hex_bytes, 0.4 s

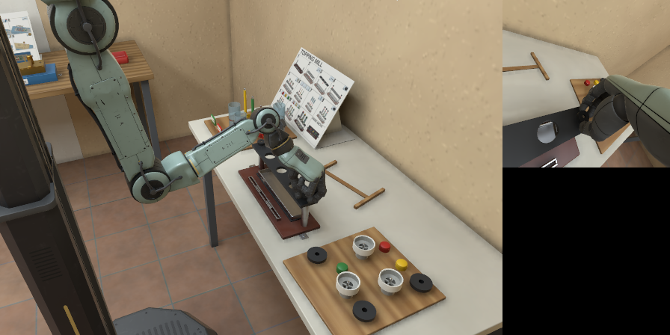R 147 764 940, 1 100 0, 91 0 -42, 18, tips 13 37 148, 31 74 149, 7 72 149, -14 52 68. Base. Camera 898, -1 58 82, 100 2 0

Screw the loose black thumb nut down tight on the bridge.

7FF80480380C7F0B05FB28238027FC800800800800800800800800800800800800
